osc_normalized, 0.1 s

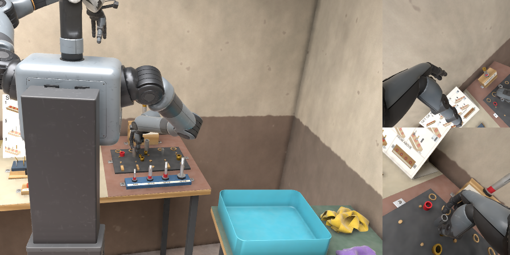R 624 -187 48, -3 7 -100, 93 37 0, 16, tips 17 24 124, 25 68 125, 6 44 75, -13 40 67. L 610 -21 574, 0 0 -100, -100 0 0, 96, tips 17 13 122, 29 -106 123, 6 -107 125, -18 -107 121. Camera -1084 -203 875, 92 -13 -38, -11 -99 9

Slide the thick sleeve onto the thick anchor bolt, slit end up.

[0.000, 0.000, 0.000, 0.000, 0.000, 0.000, 0.67, 0.000, 0.000, 0.000, 0.000, 0.000, 0.000, 0.000, 0.000, 0.000, 0.000, 0.000, 0.000, 0.000, 0.000, 0.000, 0.000, 0.000, 0.000, -1.00, 0.000, 0.000, 0.000, 0.000, 0.000, 0.000, 0.000, 0.000, 0.000, 0.000, 0.000, 0.000]
